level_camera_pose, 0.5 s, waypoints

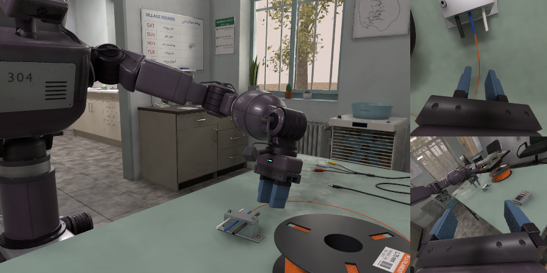R -415 92 461, 98 7 18, 15 33 -93, 94. L 147 271 654, -20 96 -18, -49 6 87, 30. Camera 307, 0 19 98, 100 0 0
R396523365598507518515533407094 L537568414480596482451506587030

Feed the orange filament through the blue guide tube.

L554570421447578467483528594030
